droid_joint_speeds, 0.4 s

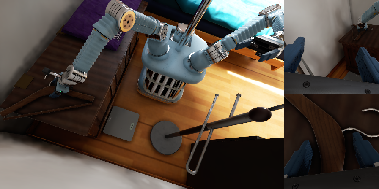R joints 15 39 -17 79 112 -35 91, 601 -620 19, 25 -66 -71, -93 -36 0, 74. L joints -28 -52 -17 135 36 39 88, 292 185 385, 65 -76 -7, -71 -57 -41, 94. Torso joints 190. Camera 776 -179 733, -40 3 -91, -29 94 15

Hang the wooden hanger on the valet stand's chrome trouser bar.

[0.00, 0.00, 0.00, 0.01, -0.01, 0.00, 0.01, 0.64, 0.00, 0.00, 0.00, 0.00, 0.00, 0.00, 0.00, 0.00, 0.000]
